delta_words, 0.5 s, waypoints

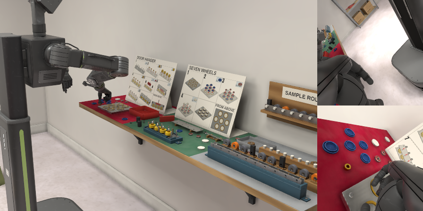R -327 611 2256, 0 100 -2, 48 1 88, 20, tips 13 17 91, 14 63 91, 6 36 62, -8 34 55, -18 33 50. L -587 562 2385, 0 100 0, -47 0 88, 18, tips 13 -18 104, 13 -61 106, 6 -37 62, -8 -34 55, -18 -33 50. Base. Camera 640, 0 27 96, 100 -1 0

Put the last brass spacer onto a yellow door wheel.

R left 30 down 19 away 59 tipaway 1t500500500i499500500m500500499r500500500l501500500 L right 0 tipaway 0 close 1t500500500i500500500m500500500r500500499l500500500 B500500500
